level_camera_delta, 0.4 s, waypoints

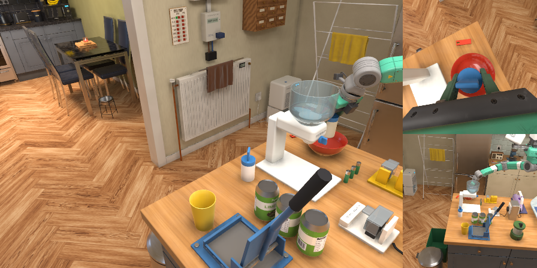R 456 496 903, -17 91 38, 91 0 42, 47. Base. Camera 640, -3 51 86, 100 5 0

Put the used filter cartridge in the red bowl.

R500509501500500500490 B500500500
